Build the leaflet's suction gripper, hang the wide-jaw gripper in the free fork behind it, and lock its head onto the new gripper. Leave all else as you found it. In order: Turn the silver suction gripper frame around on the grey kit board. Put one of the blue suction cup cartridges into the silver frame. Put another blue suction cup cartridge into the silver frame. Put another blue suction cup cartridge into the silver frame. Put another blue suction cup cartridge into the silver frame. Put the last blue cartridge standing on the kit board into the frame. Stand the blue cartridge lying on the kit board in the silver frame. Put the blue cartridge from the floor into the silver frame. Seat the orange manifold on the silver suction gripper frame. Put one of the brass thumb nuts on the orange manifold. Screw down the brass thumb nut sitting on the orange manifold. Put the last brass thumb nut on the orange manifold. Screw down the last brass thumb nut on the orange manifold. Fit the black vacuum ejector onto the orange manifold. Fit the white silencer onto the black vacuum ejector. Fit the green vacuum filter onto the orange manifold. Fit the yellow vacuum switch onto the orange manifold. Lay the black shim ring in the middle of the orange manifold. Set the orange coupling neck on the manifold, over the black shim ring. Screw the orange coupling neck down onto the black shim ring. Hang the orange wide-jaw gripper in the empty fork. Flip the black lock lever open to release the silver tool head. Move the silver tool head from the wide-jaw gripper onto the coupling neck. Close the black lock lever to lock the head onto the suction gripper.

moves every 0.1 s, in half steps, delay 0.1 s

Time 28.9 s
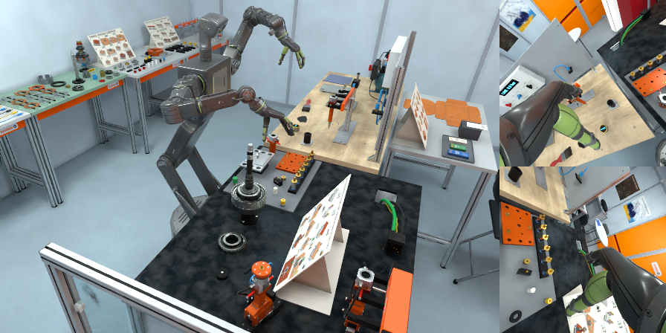C532 R533674582519594473594490533096t515488623i521606624m504606625r487607622l472604602e429646575 L558639716500600501408500540096t515512623i521394624m504394625r487393622l472396602e507595799

R452510502528510520500
R459506504524508516500
R463504505518506513500
R470502507515504510500
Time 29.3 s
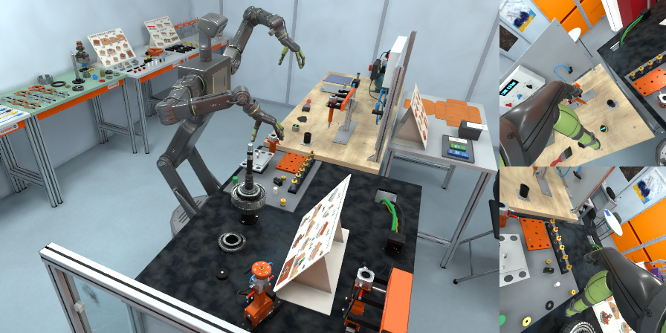C532 R522677583505600492597497525096t515488623i521606624m504606625r487607622l472604602e424647576 L558639716500600501408500540096t515512623i521394624m504394625r487393622l472396602e507595799

R477500505513504507500
R486498503508502506500
R491498503
R497498503501500501500
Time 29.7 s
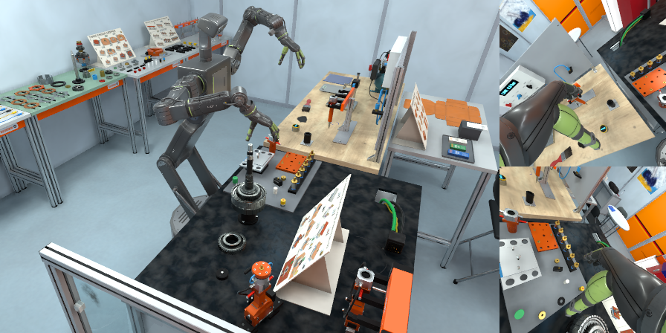C532 R518677584500600500597500523096t515488623i521606624m504606625r487607622l472604602e422648576 L558639716500600501408500540096t515512623i521394624m504394625r487393622l472396602e507595799

hold
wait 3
R499496504
R498494507
hold
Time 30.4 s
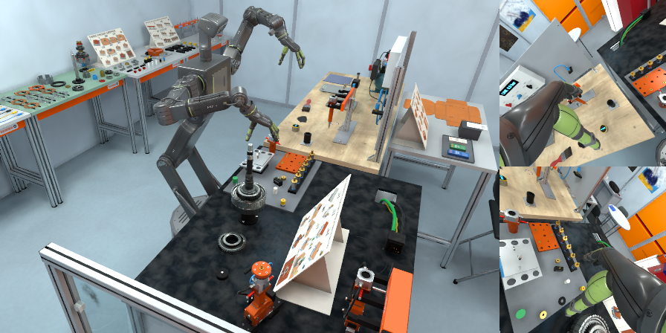C532 R518677584500600500597500523096t515488623i521606624m504606625r487607622l472604602e422648576 L558639716500600501408500540096t515512623i521394624m504394625r487393622l472396602e507595799

hold
hold
Rm500498500
Ri498500500m500481499r500489501l500498501
Ri496500500m500456485r500458494l502476507
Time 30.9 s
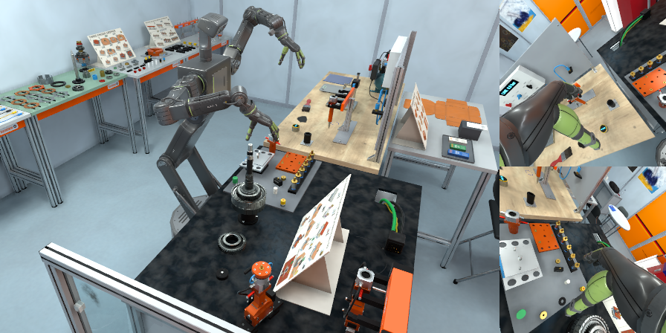C532 R518677584500600500597500523096t515488623i521606624m504605625r487606622l472604602e422647576 L558639716500600501408500540096t515512623i521394624m504394625r487393622l472396602e507595799

Ri495500500m502445462r502437467l506446496
Rm502460457r503450448l507439468
Ri498500500m502483470l505462455
Rl501489465
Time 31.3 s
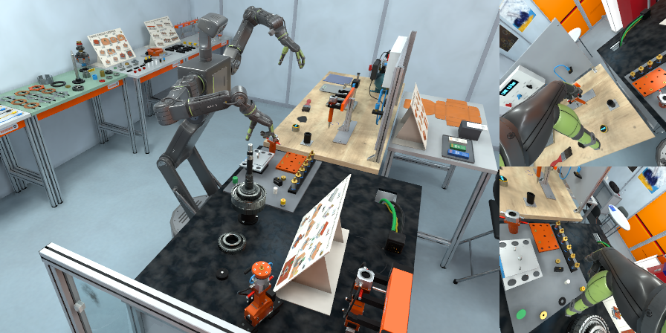C532 R518677584500600500597500523072t515488623i516604624m506545585r490540580l478541586e422647576 L558639716500600501408500540096t515512623i521394624m504394625r487393622l472396602e507595799

Rm500499494l500500486
Rt500501500i500499500m500500495r500501495l500502494
R494500514500506500500t500512501i500489501
R488502531500512500500t500514501i500487501
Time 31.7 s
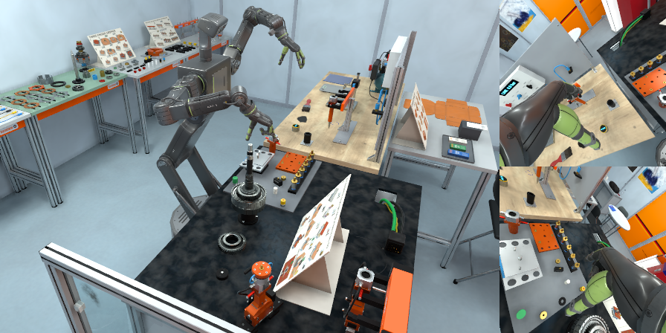C532 R518677584500600500597500523071t515488623i515605624m506543576r490540569l478538562e422647576 L558639716500600501408500540096t515512623i521394624m504394625r487393622l472396602e507595799

R482516551499522499500t500515501i500485501
R476536568499530499500t500513500i500488500
R475556575500536500500i500491501m500500499r500500499l500500499
R476570570500538500500t501525497i501475497m500500497r500500497l500500498
